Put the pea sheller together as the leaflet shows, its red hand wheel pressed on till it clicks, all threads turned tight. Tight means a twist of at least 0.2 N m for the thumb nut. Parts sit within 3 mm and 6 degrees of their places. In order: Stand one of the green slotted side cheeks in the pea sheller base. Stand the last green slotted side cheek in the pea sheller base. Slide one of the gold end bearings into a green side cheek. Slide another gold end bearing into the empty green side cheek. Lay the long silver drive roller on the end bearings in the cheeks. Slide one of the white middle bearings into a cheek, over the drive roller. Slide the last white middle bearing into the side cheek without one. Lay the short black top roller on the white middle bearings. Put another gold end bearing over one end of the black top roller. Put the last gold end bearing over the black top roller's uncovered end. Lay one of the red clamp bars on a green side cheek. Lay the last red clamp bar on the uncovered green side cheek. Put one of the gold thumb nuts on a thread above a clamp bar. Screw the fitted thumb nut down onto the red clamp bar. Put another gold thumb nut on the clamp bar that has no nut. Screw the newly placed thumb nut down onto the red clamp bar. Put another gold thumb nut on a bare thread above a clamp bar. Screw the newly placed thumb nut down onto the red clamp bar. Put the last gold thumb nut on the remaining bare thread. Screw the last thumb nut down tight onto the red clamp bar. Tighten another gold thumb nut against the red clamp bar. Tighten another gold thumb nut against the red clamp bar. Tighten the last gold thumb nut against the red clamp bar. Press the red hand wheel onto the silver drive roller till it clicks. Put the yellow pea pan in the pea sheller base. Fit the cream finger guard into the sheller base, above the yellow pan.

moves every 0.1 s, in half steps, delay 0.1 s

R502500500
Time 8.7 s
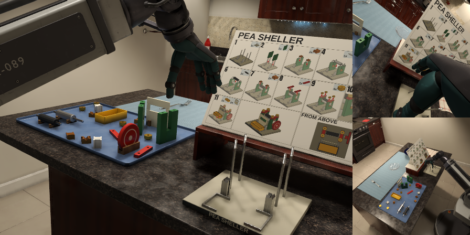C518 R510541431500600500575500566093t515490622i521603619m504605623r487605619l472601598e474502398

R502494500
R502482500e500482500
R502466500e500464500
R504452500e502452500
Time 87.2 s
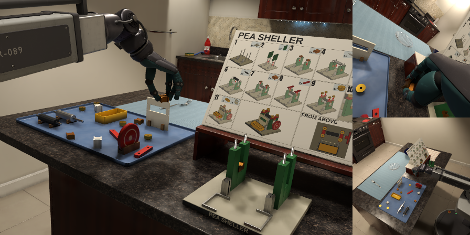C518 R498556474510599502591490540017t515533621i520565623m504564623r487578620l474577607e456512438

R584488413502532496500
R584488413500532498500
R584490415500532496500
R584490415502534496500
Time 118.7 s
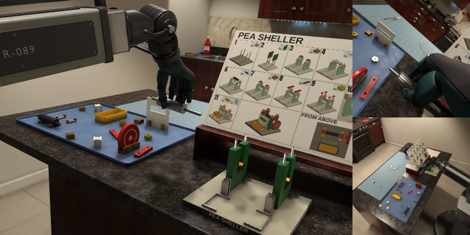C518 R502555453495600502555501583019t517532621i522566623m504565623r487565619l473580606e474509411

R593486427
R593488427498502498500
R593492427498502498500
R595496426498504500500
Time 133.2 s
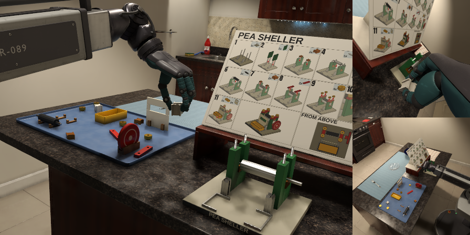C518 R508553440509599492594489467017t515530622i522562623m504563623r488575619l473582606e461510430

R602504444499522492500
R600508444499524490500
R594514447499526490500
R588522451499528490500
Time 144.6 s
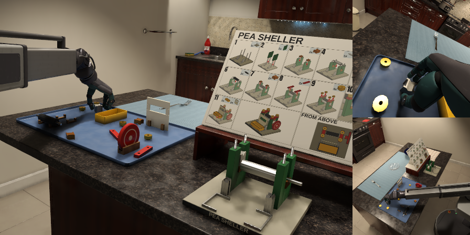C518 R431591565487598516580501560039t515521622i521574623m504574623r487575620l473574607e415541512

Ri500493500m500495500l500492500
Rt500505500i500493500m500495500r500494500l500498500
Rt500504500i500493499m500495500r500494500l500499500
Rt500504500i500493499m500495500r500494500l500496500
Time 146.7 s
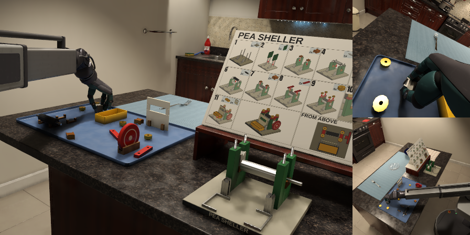C518 R431591565487598516580501560017t515532621i520564623m504564623r489565619l473575607e415541512

Rr499508500
Rr499508500l500502500
hold
hold
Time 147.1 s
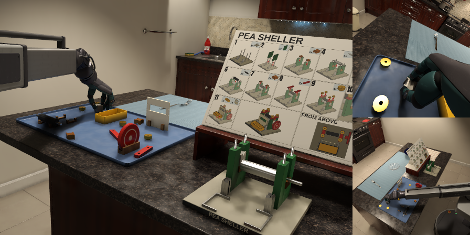C518 R431591565487598516580501560017t515532621i520564623m504564623r488575619l473580607e415541512

R506480496502504500500
R511458487502508500500
R529444464502516498500
R550444440504522498500
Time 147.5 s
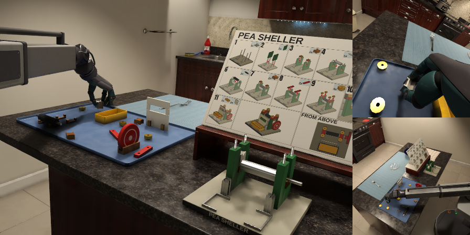C518 R433585563488598518582500557017t515532621i520564623m504564623r487576619l473580607e415537511

R562448423504524498500
R568456417504522498500
R568464417502520498500
R570466416502520498500
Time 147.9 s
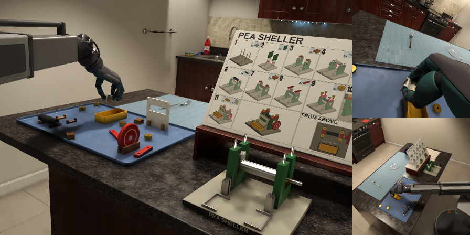C518 R446575547493597522590497543017t515532621i520564623m504564623r487576619l473580607e420529498

R568468417502518498500
R570470414502518498500
R572472414502518498500
R572474414502518498500
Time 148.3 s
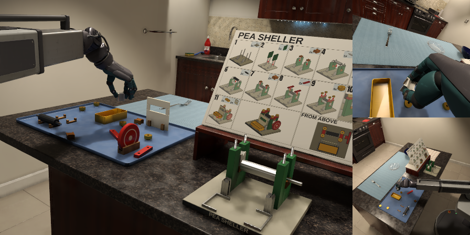C518 R460569530497597525595495531017t515532621i520564623m504564623r487576619l473580607e429524483

R571476412502518498500
R572476414502518498500
R572478414500518496500
R572478414500516496500
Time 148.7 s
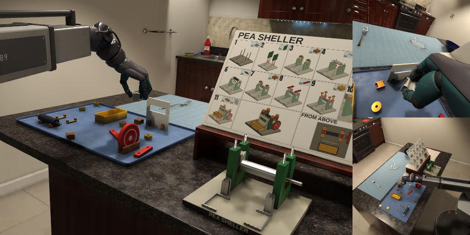C518 R474564512502596527598493518017t515532621i520564623m504564623r487576619l473580607e438520468

R572480414502516498500
R572480414502518498500
R572482414500518496500
R570482414500518496500
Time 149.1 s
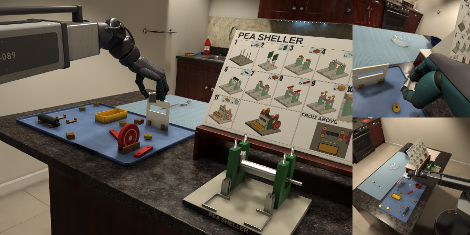C518 R489559494507596527599491506017t515532621i520564623m504564623r487576619l473580607e447517454

R571482412502518496500
R571482412502516498500
R573484412500516498500
R574486414500518496500
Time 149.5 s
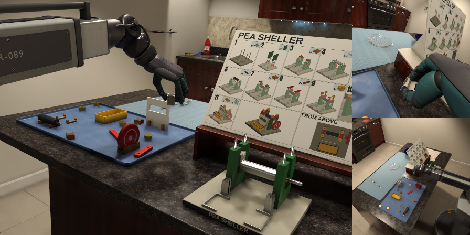C518 R504556476512595528599490494017t515532621i520564623m504564623r487576619l473580607e455515441

R572486414500518496500
R572486414500518496500
R572488414500518496500
R572490414502518496500
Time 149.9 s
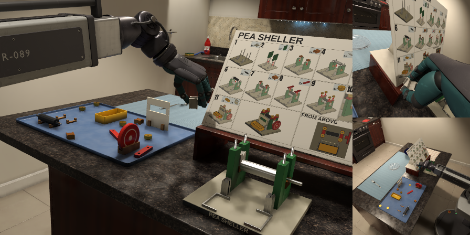C518 R518553458517595526598487482017t515532621i520564623m504564623r487576619l473580607e465513429

R573490412502518496500
R571492412500518496500
R573494412500520496500
R574494414500520496500
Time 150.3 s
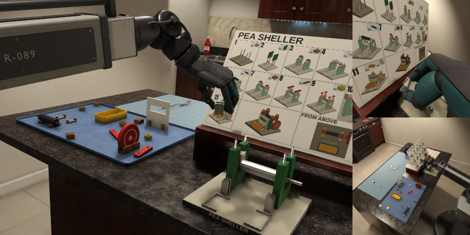C518 R533551440523594525594485470017t515532621i520564623m504564623r487576619l473580607e475512417

R574496414500520496500
R572500416500520496500
R570504416500522496500
R572508414500522494500
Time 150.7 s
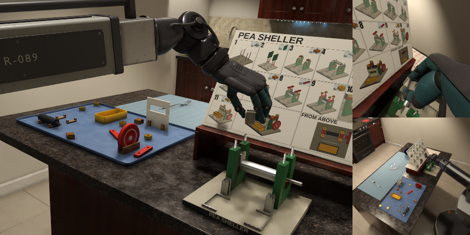C518 R548550422528594522589484457017t515532621i520564623m504564623r487576619l473580607e486512407

R568522419498526494500
R559536429498526494500
R539544457498520496500
R517544483500510498500
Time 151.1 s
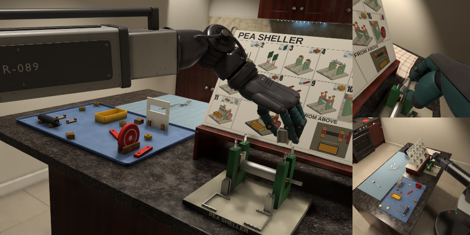C518 R561555405534593516579480442017t515532621i520564623m504564623r487576619l473580607e497517400

R504528500500504498500
hold
hold
hold
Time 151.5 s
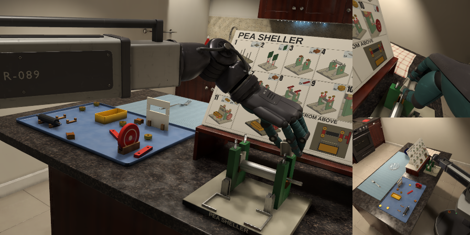C518 R562560404536592515577480440017t515532621i520564623m504564623r487576619l473580607e499522399

hold
hold
R500502502
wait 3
R500502502496500496500
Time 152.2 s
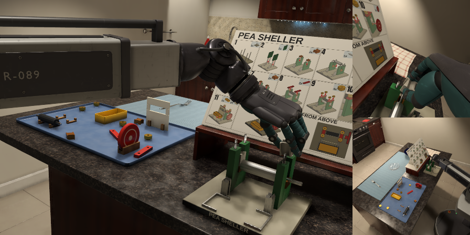C518 R562560405536592515577480440017t515532621i520564623m504564623r487576619l473580607e499522400

R498504504493500492500
R498504504493498492500
R500504502495498492500
R500506502
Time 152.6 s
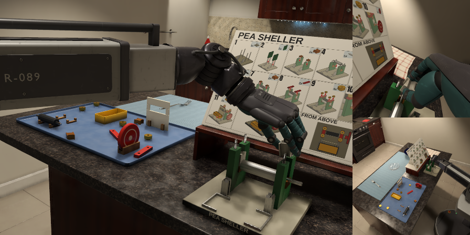C518 R562561405540591511577474441017t515532621i520564623m504564623r487576619l473580607e497524401

R500510502
hold
R502504500
R502504500
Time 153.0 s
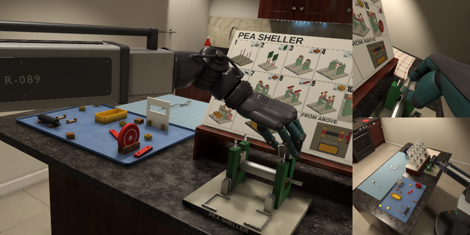C518 R562562405541590511576472442017t515532621i520564623m504564623r487576619l473580607e496526401

R502506500
R502506498
R504504496
R504502494
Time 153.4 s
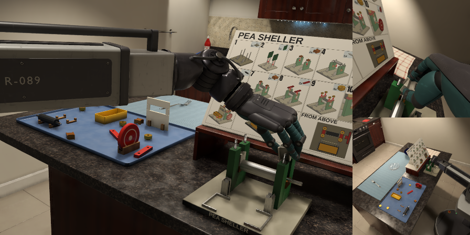C518 R562563405541590511576472442017t515532621i520564623m504564623r487576619l473580607e496527401

R504502494498500502500
R506502496501500512500
R510502499502500526500
R512504499502500532500
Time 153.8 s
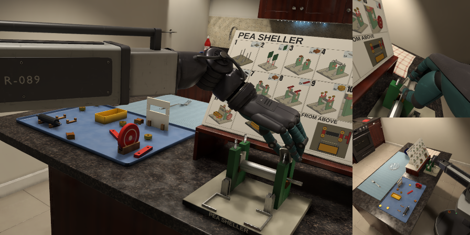C518 R563563404536593511578477441017t516532621i520564623m505564623r487576619l473580607e498526400

R512504501504500532500
R508506501504500522500
R504506504
hold
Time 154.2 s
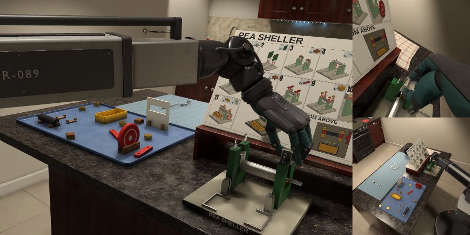C518 R564565404518597513581493441017t516532621i520564623m505564623r487576619l473580607e507520400

R500502502
hold
hold
R500516502
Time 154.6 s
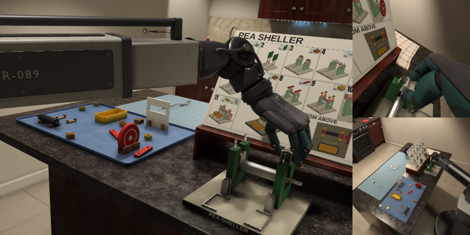C518 R564565404518597513581493441017t516532621i520564623m505564623r487576619l473580607e507521400

R500532502
R500538502
R500536502
R500522502
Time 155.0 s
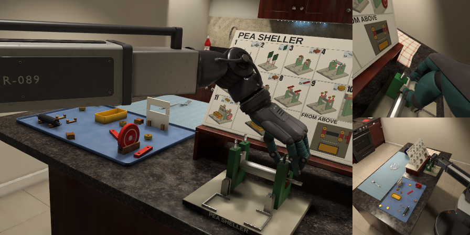C518 R564571404519597513581493441017t516532621i520564623m505564623r487576619l473580607e507525400

hold
R500502500
hold
R502502502t502519493i500486497m500492497r500503500l499502500
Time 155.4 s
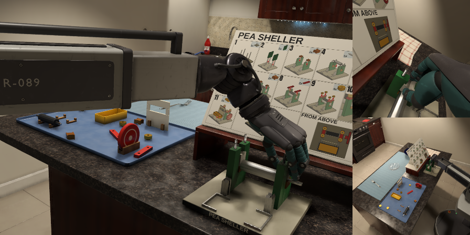C518 R563573404519597513581493441017t516532621i520564623m505564623r487576619l473580607e507527400

R502502502t500507498i500495499m500497499r500501500l500501500
Rt500499500i500501500m500501500
hold
Ri500501500m500501500r500501500l500501500
Rt500499500i500501500m500501500
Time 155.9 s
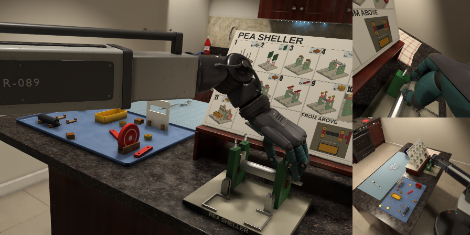C518 R564573404518597513581493441021t516531621i520566623m504566624r487578619l473581607e507527400

Rt500497500i500503500m500503500r500503500l500503499
Rt500492500i500508499m500507499r500506500l500506498
Rt499490500i500506499r500505500l500505499
R500500500t499489501m500503500r500502500l500502499
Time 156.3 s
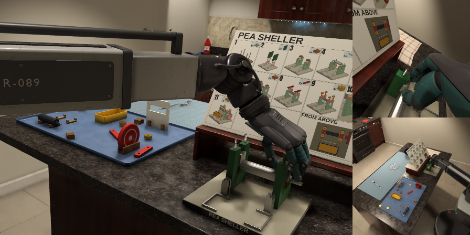C518 R564573404518597513581493441029t516527621i520571623m504571623r487582619l473586605e507527401

R500498500t499491501i501500500r500499500l500499500
R502486500t499493501r500498500l500498501
R502472502t499496501r500497500l500497501
R502464502t500503500r500497500
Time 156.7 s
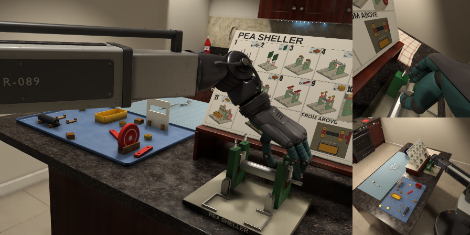C518 R564571404518597513581493441041t515517622i521573623m504573623r487582619l473585605e507526400

R502466500t500505500r500497500l500498501
R502480500t500505500r500497500l500498501
Rt500503500r500497500l500498501
Rr500497500l500497501
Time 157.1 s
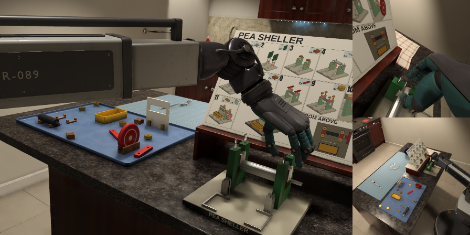C518 R564565404518597513581493441036t515521622i521573623m504572623r487578619l473582606e507521400

Rr500497500
Rl500498500
Rt500497501i500505501m500502500r500498500
Rt500487502i501515500m500510501r500490498l501494501
Rt500476501i502524497m501521501r501471485l503478498
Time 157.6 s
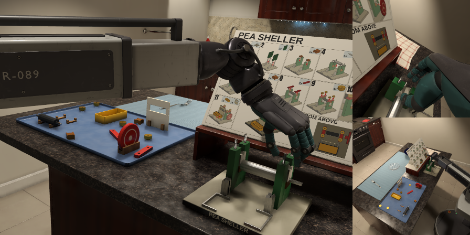C518 R564565404518597513581493441039t515520623i521576624m504574623r487574619l473579607e507521401

Rt500473499i502524496m502527500r503465472l506464486
Rt500480498i502517496m502522498r504470468l508462469
R498500502i501508498m501513498r504477469l508477467
Rr503480470l503491479
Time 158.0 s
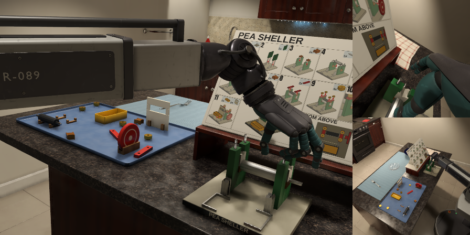C518 R565566403518597513581493442093t515492622i523602619m506602623r488549603l481538587e508521400

Rr503483472l500497491
R491494513t500501500i500499500m500497500r503483474l500499496
R487476517498498500500t500505500i500496501m500494500r503485478
R478454524496492502500t500509500i500493502m500491500r503485480
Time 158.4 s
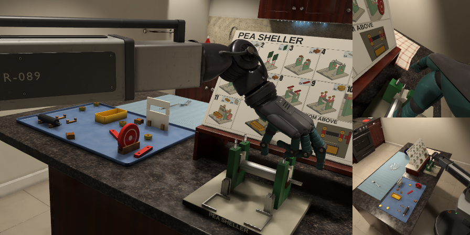C518 R565566403518597514581493442093t515491622i524603619m506603623r489546598l482532571e508521399

R458438533494486506500t500510500i500491503m500490500
R445438540495478508500t500511500m500489500
R430450550495474510500t500511500i500494502m500489500
R418464559495472512500t500511500i500493501m500489500
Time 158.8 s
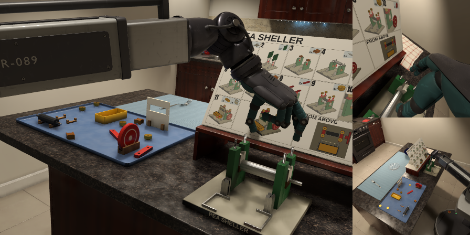C518 R555553411512598513589495454074t515503622i524593622m506591623r492531578l482532570e502511402

R415478563493474513500t500509500i500490501m500489500
R411486565493474511500t500507500i500489500m500495500
R411494565495474510500t500505500i500490500m500495500
R409500565495476510500t500505500i500496500
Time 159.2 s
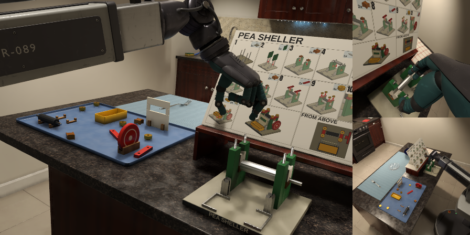C518 R536549423503600509596499471052t515514622i524581623m506580623r492531578l482532570e489505408

R409504565495476510500t501500500m500499500
R409506565495476508500t500502499i500495500m500496499r500500498l501500499
R409508563495478508500t500497500i500499500m500499500r499500500l500500501
R411510563494478506500t500501500i500499500l500500501
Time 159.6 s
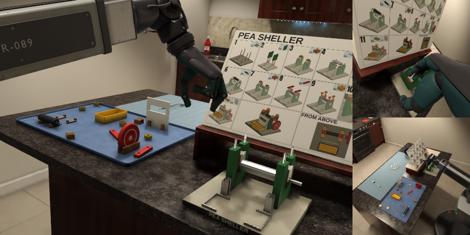C518 R517550436497600505599504487044t515517622i524577623m506576622r492531578l482532570e474504416

R411512565494478506500t500506499i500497500m500498500r500500499l500500501
R409514565496478504500t500502500i501500500m500501500r500500499
R409516565496478504500i500501500
R411518563496478504500
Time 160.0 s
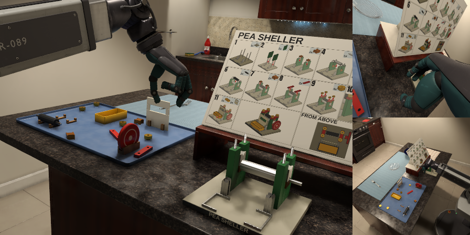C518 R497552450494600500600506503041t515520622i524576623m506576623r491532578l482532570e460505425

R411518563496478504500
R409520563498478502500
R411520563498478502500
R411522563498478502500
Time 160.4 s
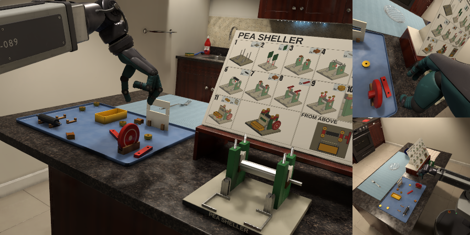C518 R478556462493600496598507518044t515518622i524577623m506577623r491532578l482532570e445508433

R413522563498478502500
R412522561500478502500
R410524561500478502500
R410524561502478500500
